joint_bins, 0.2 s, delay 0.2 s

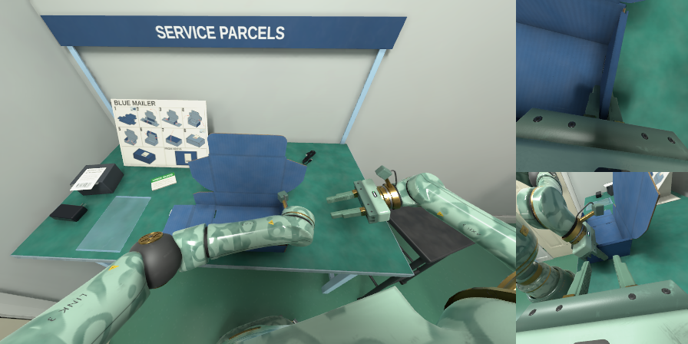R joints -25 59 18 113 144 -74 119, 344 -305 154, 27 86 -42, 95 -30 -1, 40. L joints 58 -15 -94 77 59 -101 110, 379 -175 29, 42 -10 -90, -30 -95 -3, 9. Torso joints 349. Base. Head -15 46. Camera 140 -22 586, 67 -18 -72, -26 -96 0

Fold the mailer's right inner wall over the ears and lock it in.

128 128 128 128 128 128 128 94 127 126 127 123 127 130 126 13 128 128 128 128 128 128
